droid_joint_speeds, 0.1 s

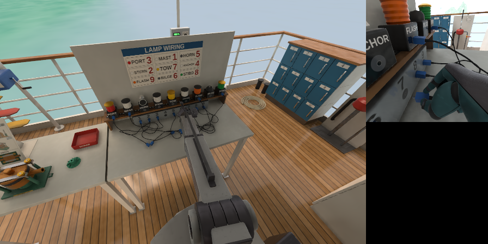R joints 17 76 205 -50 -44 123, 809 -324 50, 64 -10 -76, -15 -99 1, 0, tips 12 39 121, 16 63 122, 7 32 71, -8 29 64, -17 31 57. Torso joints 674. Base. Camera 27 134 836, 64 -31 -71, -44 -90 0

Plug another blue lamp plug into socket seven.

[-0.07, -0.04, 0.032, -0.32, -0.09, 0.45, 1.00, 0.000, 0.000, 0.000, 0.000, 0.000, 0.000, 0.000, 0.000, 0.000, 0.000, 0.000, 0.000, 0.000, 0.000, 0.000, 0.000, 0.000, 0.000, 0.00]
